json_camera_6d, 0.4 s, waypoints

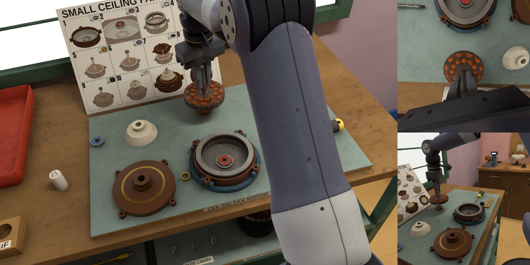R 11 -132 860, 8 67 73, -84 44 -31, 14. Base. Camera 674, -8 -68 -73
{"arm": {"position": [0.011, -0.132, 0.860], "rotation": [0.530, 0.596, -0.604, -0.845, 0.437, -0.309], "gripper": 0.014}, "base": [0.000, 0.000, 0.000]}

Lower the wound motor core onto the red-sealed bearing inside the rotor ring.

{"arm": {"position": [0.044, -0.044, 0.737], "rotation": [0.530, 0.599, -0.601, -0.845, 0.437, -0.309], "gripper": 0.000}, "base": [0.000, 0.000, 0.000]}
